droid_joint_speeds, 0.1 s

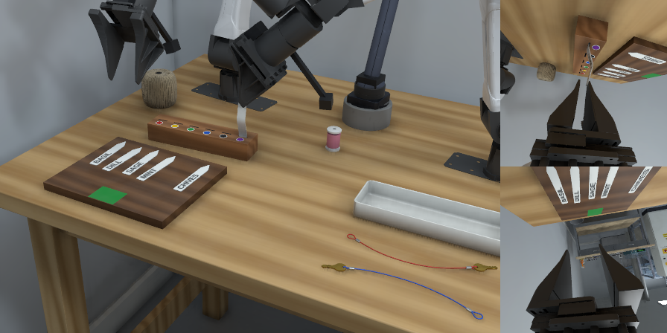R joints 0 -15 120 28 79 -9, 412 -275 161, 73 19 -66, -24 97 1, 50. L joints 59 13 102 21 76 -14, 276 -114 110, 15 -70 -69, 98 20 1, 13. Camera 1145 485 556, -73 -49 -48, -57 82 2

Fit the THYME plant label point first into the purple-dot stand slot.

[0.00, 0.00, 0.00, 0.00, 0.00, 0.00, 0.33, 0.00, 0.00, 0.03, -0.03, 0.01, -0.03, 0.80]
